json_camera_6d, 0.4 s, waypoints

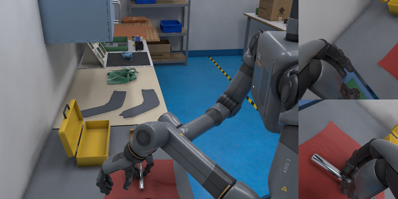R -30 276 1086, 2 90 43, -99 6 -9, 14, tips 17 35 122, 25 65 124, 6 65 123, -14 63 121. L -95 258 881, 2 90 44, 99 4 -12, 32, tips 17 -23 124, 26 -71 125, 6 -71 124, -15 -71 121. Base. Camera 1495, -1 -90 -43
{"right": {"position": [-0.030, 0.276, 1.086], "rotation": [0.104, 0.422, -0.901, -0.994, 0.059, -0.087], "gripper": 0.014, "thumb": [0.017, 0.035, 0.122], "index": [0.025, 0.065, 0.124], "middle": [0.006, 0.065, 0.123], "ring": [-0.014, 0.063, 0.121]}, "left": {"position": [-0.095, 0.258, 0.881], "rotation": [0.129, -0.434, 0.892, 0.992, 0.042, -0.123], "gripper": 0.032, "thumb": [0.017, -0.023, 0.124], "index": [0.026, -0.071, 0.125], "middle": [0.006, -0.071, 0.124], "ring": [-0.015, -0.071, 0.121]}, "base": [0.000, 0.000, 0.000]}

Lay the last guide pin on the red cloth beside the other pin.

{"right": {"position": [-0.034, 0.225, 1.106], "rotation": [0.113, 0.422, -0.899, -0.993, 0.063, -0.096], "gripper": 0.025, "thumb": [0.017, 0.025, 0.124], "index": [0.026, 0.070, 0.125], "middle": [0.006, 0.070, 0.125], "ring": [-0.015, 0.070, 0.121]}, "left": {"position": [-0.095, 0.258, 0.881], "rotation": [0.129, -0.434, 0.892, 0.992, 0.042, -0.123], "gripper": 0.032, "thumb": [0.017, -0.023, 0.124], "index": [0.025, -0.071, 0.125], "middle": [0.006, -0.071, 0.124], "ring": [-0.015, -0.071, 0.121]}, "base": [0.000, 0.000, 0.000]}
